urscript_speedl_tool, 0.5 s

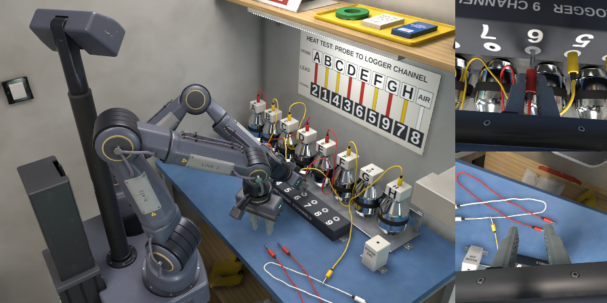R 55 768 829, 9 98 15, -84 0 54, 32. L 228 929 1221, 61 69 39, -53 0 84, 12. Base. Camera 1030, -3 54 84, 100 5 0

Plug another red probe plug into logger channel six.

speedl(in_tool([0.000, 0.000, 0.000, 0.00, 0.00, 0.00]), a=5) # right
rq_move(182) # right
speedl(in_tool([0.019, 0.001, 0.016, 0.00, 0.00, 0.00]), a=5) # left
rq_move(254) # left
set_base([0.000, 0.000, 0.000])
